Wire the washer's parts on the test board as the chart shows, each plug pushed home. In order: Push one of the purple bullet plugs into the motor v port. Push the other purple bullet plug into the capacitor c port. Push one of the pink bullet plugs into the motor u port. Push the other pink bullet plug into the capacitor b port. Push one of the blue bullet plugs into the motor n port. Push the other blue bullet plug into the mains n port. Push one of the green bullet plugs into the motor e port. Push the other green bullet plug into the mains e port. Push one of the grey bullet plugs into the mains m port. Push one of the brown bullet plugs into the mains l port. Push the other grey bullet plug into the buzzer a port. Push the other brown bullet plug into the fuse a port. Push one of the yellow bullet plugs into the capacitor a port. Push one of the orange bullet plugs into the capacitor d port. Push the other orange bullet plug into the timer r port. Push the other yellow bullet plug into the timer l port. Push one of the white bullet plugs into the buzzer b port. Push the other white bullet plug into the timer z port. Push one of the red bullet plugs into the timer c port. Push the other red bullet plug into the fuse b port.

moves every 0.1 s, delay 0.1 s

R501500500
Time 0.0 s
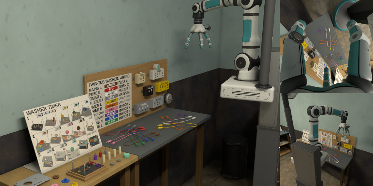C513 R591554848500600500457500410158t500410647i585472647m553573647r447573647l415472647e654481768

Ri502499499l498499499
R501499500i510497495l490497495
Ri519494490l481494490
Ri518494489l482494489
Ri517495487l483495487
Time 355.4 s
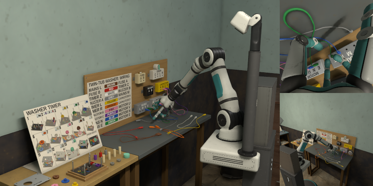C513 R525665828444575534436434540041t500472633i613464629m516524633r485524633l388464630e598558733

R507497484492491485500m500499500
R505497484492490484500
R505498481492487480500
R505498476491483476500
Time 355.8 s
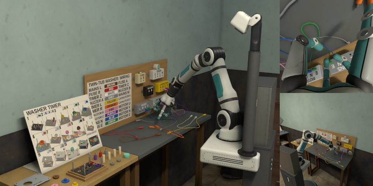C513 R529665820461590517417457535039t500473633i613464629m516522633r484522633l388464630e596558732

R504497473492480474500
R503497471494477474500
R502499467497474478500
R502499463499472483500
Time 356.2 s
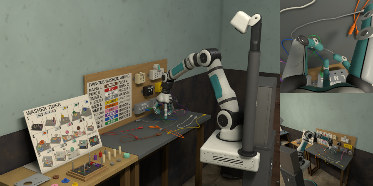C513 R531664809491600502401490513039t500473633i613464629m516522633r484522633l388464630e591559732

R502499460500470490500
R502500460500469496500
R501502462500469499500
R501504465500471500500
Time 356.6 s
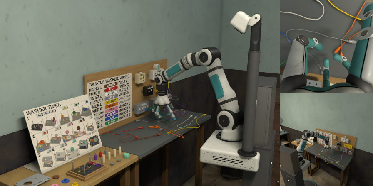C513 R533664791507600503407507464039t500473633i613464629m516522633r484522633l388464630e592555722

R500506470500475500500
R500508477499481500500
R501508486499488500500
R501503494
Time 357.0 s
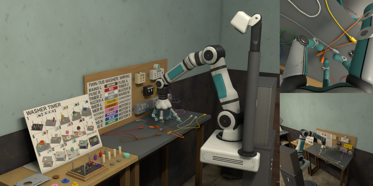C513 R533667780506600505423507436039t500473633i613464629m516522633r484522633l388464630e594553717

hold
hold
hold
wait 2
R501500501
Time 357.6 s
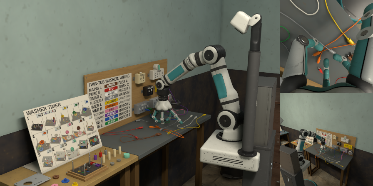C513 R533668778505600505426507433039t500473633i613464629m516522633r484522633l388464630e594553717

hold
hold
R501500500
R500507498500501500500
R499515497
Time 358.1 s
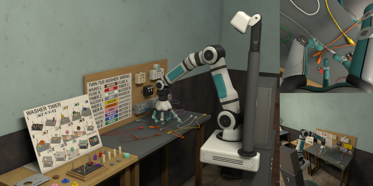C513 R532669779505600505426507433039t500473633i613464629m516522633r484522633l388464630e593553717

R498520497500501500500
R498521498500501501500
R500517499
R501511499
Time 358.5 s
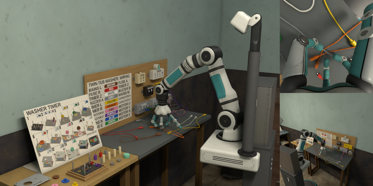C513 R531677778505600504425507434039t500473633i613464629m516522633r484522633l388464630e590555720

R501506500
R501503500
R501502500
hold
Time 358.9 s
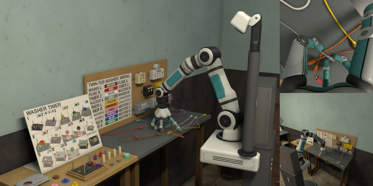C513 R531680777505600504425506435038t500473633i613464629m516522632r484522633l388464630e589556721

Rt500502500m500500501r501498500
Rt500505500m498497501r503496500
Rt500505500m496494501r503496500
Rt500505500m494493501r503496500
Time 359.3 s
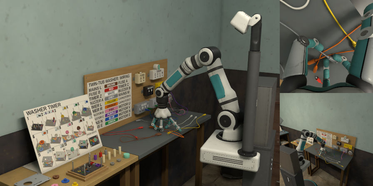C513 R531680777505600504425506435033t500476633i613464629m515520632r485520633l388464630e589556721

Rt500504500m498497501r503496500
Rt500504500m497497501r500501500
Rt500501499i499500501m499500500r502499499l499500499
Rt500503498i496501503m497498499r503497498l501500501
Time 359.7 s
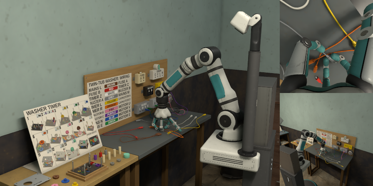C513 R531680777505600504425506435024t500481633i613464629m512515632r486517633l388464630e589556721

Rt500504497i494502505m496496498r505495497l505501504
Rt500504497i494502505l507502506
Ri494502505l507502505
Rt500502499i494502505r505498498l506502505
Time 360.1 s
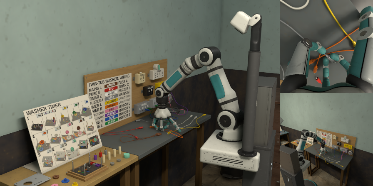C513 R531680777505600504425507435018t500485630i607466634m511513631r487513632l394465635e589556721

Ri494502504l506502505
R501498500i494502504m496498499r505498498l506502504
R501495500t500501500i494502504l504501503
R501490500t500501500i493502504r505498498l504501503
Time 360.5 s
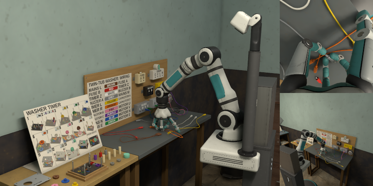C513 R531680777505600505425507435016t500486629i603467637m512512631r488513632l397467638e589556721

R501485500t500497503i510496492m498502501r503501501l488496490
R501480500t500496504i512496491m498503501
R501478500m497503501
R501481500i506498495m497503500r504501499
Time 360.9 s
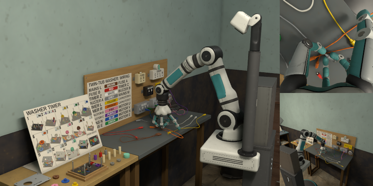C513 R531674777505600505425507435019t500484632i607465634m512513633r487514633l391465633e591554719

R501486500t500499500m496502500
R500491500t500500499r505500499
Rr505500498
Rm495500499r506499498
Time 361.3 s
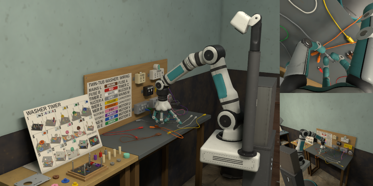C513 R531668777505600505425507435021t500482633i613463629m512515634r488515634l387463629e594553717

Rm495499498r506499497
hold
Rm494498497r506499497
hold
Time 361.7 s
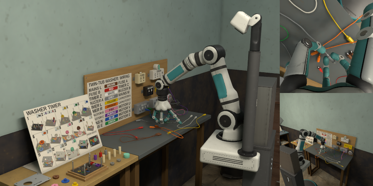C513 R531668777505600504425507435021t500483632i613463629m512516634r488514634l387463629e594553717

R501499497m494498496r507499497
R500499485500497500500m493497496
R499498470500494500500
R498496456500491500500
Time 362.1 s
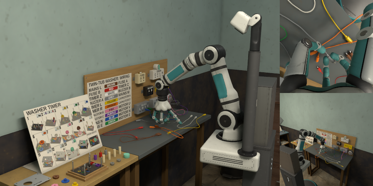C513 R531668773505600505427507432020t500483632i613463629m512515633r489514633l387463629e595552713

R496495447500489500500m493497496r508499496
R496492443500489500500m492497496
R496490442499490500500
R495487444498491501500
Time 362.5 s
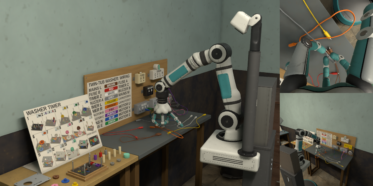C513 R529666753504600506437508423020t500483632i613463629m512514633r489514633l387463629e601549705

R495485448497493501500r508499496
R496484457497496501500m491497495r509499496
R496486467498498501500
R498491482498499501500
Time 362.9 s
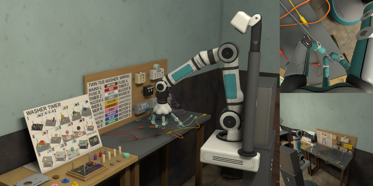C513 R527660731503600505445505417019t500483632i613463629m512514633r489514633l387463629e610548699

hold
Rm490497495
R500500501t500501501r510499497
hold
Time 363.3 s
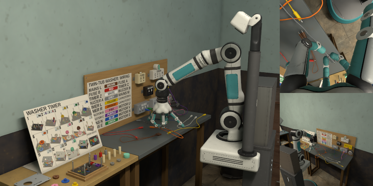C513 R527658726502600503446504416019t500483632i613463629m511514633r489514633l387463629e612548698

R501499500r510499496
hold
Rt500500499m489497494
Rr511500495
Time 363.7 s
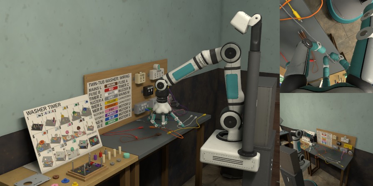C513 R526658726502600503446504416019t500483633i613463629m511514633r489514633l387463629e612548698

hold
hold
Rm488497494
R501495503499503500500
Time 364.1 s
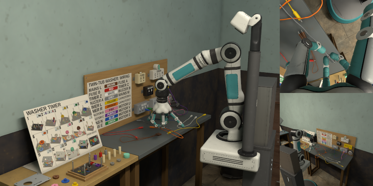C513 R526658726502600503446504416019t500483633i613463629m511514633r489514633l387463629e612548698

R501482508498510501500
R500469513496517503500
R500460517495521505500m488497494r512500495
R501456520495524505500
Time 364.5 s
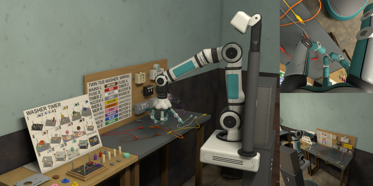C513 R526649730499600499431498427019t500483633i613463629m511514633r489514633l387463629e616548697

R502454521496525506500m487497494
R502454522496525506500
R502453523496525507500
R501453525497524507500
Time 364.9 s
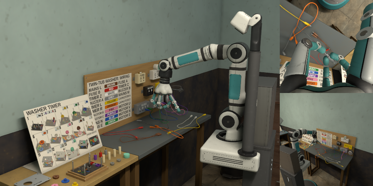C513 R526629739488599494410487458019t500483633i613463629m511514633r489514633l387463629e622548693

R502453526498523508500r513500494
R502454526499523508500
R503454527499523508500m487498493
R504454529500522509500
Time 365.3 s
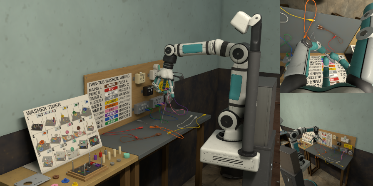C513 R526611749477597497404476488019t500483633i613463629m511514633r489514633l387463629e624548691

R505454531501522509500m486498493
R506455532502521509500
R507456534502520509500r514500494
R510456535503520510500
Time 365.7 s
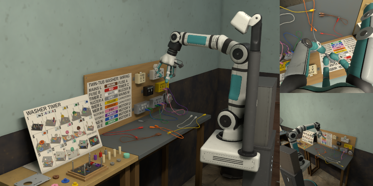C513 R528588764463593509410462523019t500483633i613463629m511514633r489514633l387463629e623548689

R513458536504519510500
R517459537505517509500m486498493
R523462538506514509500r514501494
R529467537506511508500r515501494
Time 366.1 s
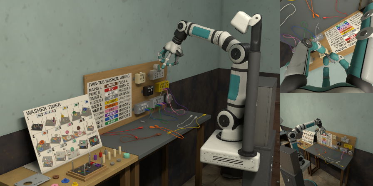C513 R534570780455586525426448543019t500483633i613463629m511514633r489514633l387463629e622548689

R537476535505507507500
R543486536504504505500m485498493r515500493
R547497537503503503500
R548506538503503502500
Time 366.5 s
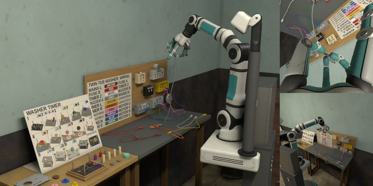C513 R547561794450580534435439546019t500483633i613463629m511514633r489514633l387463629e620548688

R549513539502503502500
R548519538
R545524538r516500493
R540528537500501499500m485498492
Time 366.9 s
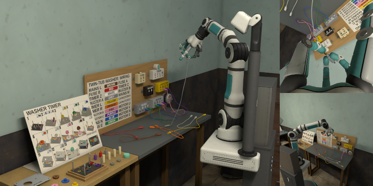C513 R568566811449577537439436547019t500483633i613463629m511514633r489514633l387463629e617548692

R532533533
R521537528500501498500
R508540522499500498500m484499492
R494544517499499497500
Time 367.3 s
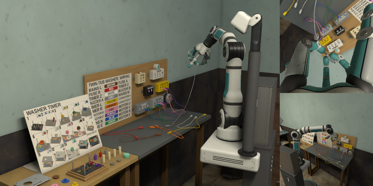C513 R582580826450578537438437547019t500483633i613463629m511514633r489514633l387463629e616548702

R480548512499499497500r516500492
R469550507498499497500
R462549503498499498500r517500492
R459547499499499498500
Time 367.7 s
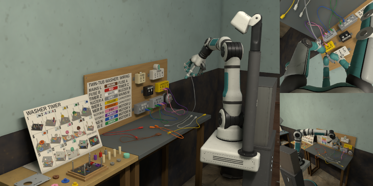C513 R573604832452581534434442548019t500483632i613463629m511514633r489514633l387463629e614549710

R457545496499499498500
R455543495r517499492
R453541496500499500500
R452539497500499500500m483498492
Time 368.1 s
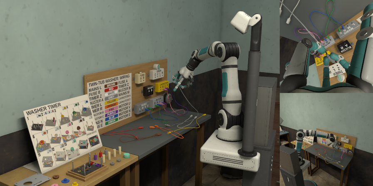C513 R554624831454583532432444548019t500483632i613463629m511514633r489514633l387463629e610550716

R451539500
R451537503
R452533508m483498491r518499491
R457529512
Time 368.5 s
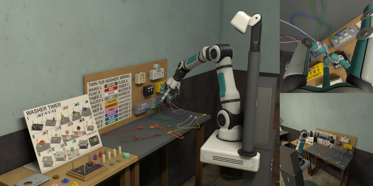C513 R535639831454583532432444547019t500483632i613463629m511514633r489514633l387463629e604553724

R465523515
R474515514
R483506511t500499501r518498491
R489500508
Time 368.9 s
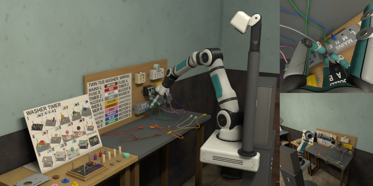C513 R518650836454583531432444548019t500483632i613463629m511514633r489514633l387463629e595559734

R492497505
R495497503
R498497502
R500496500r519498490
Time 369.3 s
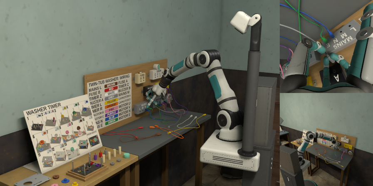C513 R514650839454583532432444547019t500483633i613463629m511514633r489514633l387463629e592561737

R501494499m482497490
R502492498501500501500
R503491498501500502500
R503490498501500502500
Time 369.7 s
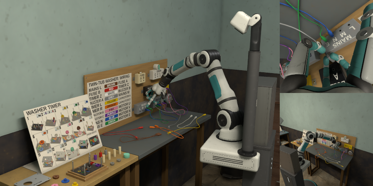C513 R514648839454583532432444547019t500483633i613463629m511514633r489514633l387463629e593561737

R502489498502500502500
R503489497
R505492496m481498490
R507494493501500500500
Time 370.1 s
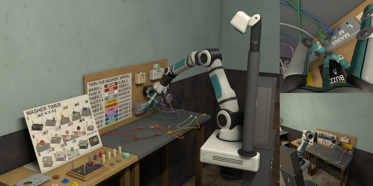C513 R516645838452581533433442546019t500483632i613463629m511514633r489514633l387463629e594559734

R510494486502500498500
R509499480503500495500r519498489
R502512477503500491500
R495524477504500489500
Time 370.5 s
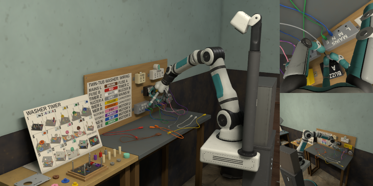C513 R519644832456582536430444544020t500482634i613463629m511514633r489514633l387463629e596556728

R490530480505501489500
R488531484505501490500t500501499r520498489
R487531488503501492500t500502499m481498489
R487529491501501495500
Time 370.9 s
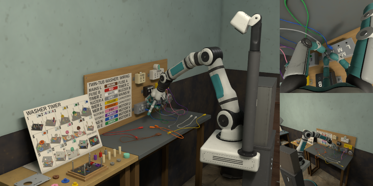C513 R515656825469585542423451542020t500482634i613463629m511514633r489514633l387463629e592557727

R489525496500501497500t500502499m480498489r520497488
R492519499
R497509500499500500500
hold
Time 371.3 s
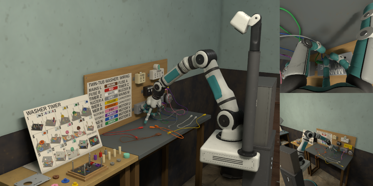C513 R510667823474587543421455542019t500483633i613463629m511514633r489514633l387463629e585561731

R502498500500500500500t500502498
R501499499m480499489
hold
Rt500501499r520497488
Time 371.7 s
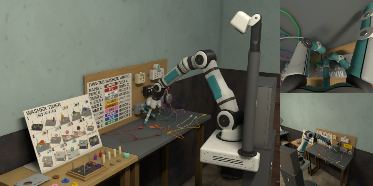C513 R510668823474587542421456542019t500483633i613463629m511514633r489514633l387463629e585561731

hold
Rm479499489
hold
R499498501r520497488
R496495503500501500500
R494495504
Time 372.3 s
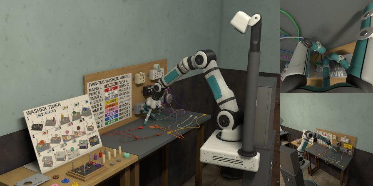C513 R510667823474587542421456543019t500483632i613463629m511514632r489514633l387463629e585561732

R493497504
R494499503500500503500
R495497502499499508500
R496497502498498511500m478499489
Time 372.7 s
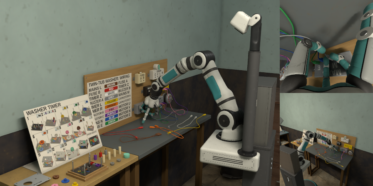C513 R507667825473587542422455543018t500483632i613463629m511514632r490514632l387463629e584562732

R496497503498498513500
R496497503499498514500m478500490r521499489
R497496504500499510500r521500490
Rt500500501m479501491r522500490
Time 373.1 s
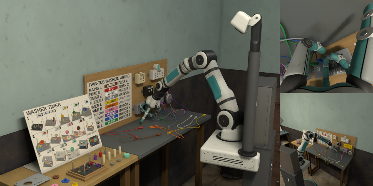C513 R505667825456581538431442543016t500484631i613463629m510512631r489512631l387463629e587562734

hold
Rm478503492r522501491
Rt500499501r522502491
R497496502500500504500t500499501r522503491
